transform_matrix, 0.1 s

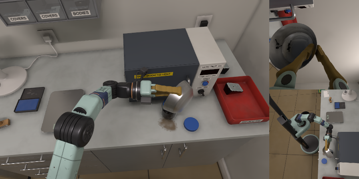R 32 -475 1125, -79 -61 -2, -22 25 94, 3. Camera -90 -163 1586, 42 -41 -81, -75 -66 -6
matrix: 0.572 -0.218 -0.791 0.032 -0.750 0.249 -0.612 -0.475 0.331 0.944 -0.021 1.125; gripper: 0.003

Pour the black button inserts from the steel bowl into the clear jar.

matrix: 0.603 -0.144 -0.784 0.042 -0.746 0.245 -0.619 -0.476 0.281 0.959 0.041 1.125; gripper: 0.000
